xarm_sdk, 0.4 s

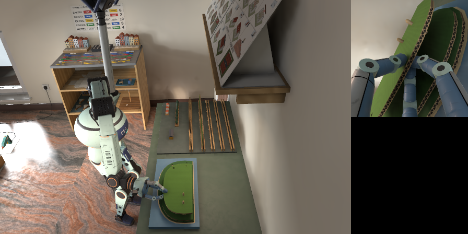R 531 -434 907, 100 -2 -9, -9 0 -100, 1, tips 0 -13 146, 4 4 146, -6 4 146. Base. Camera 879 -1192 1909, -27 77 -57, 95 30 -6
arm.set_servo_cartesian([531.2, -434.3, 906.7, -94.9, -0.2, -91.1])
arm.set_gripper_position(7)
arm.move_thumb(0.0, -12.5, 145.8)
arm.move_index(4.4, 4.2, 146.2)
arm.move_middle(-5.6, 4.3, 145.9)
base.move(0.0, 0.0, 0.0)

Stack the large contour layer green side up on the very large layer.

arm.set_servo_cartesian([523.5, -436.5, 909.3, -98.9, -0.5, -88.4])
arm.set_gripper_position(405)
arm.move_thumb(0.0, -45.1, 146.2)
arm.move_index(37.3, 21.2, 146.6)
arm.move_middle(-36.9, 21.5, 146.4)
base.move(-0.1, 0.0, 0.0)
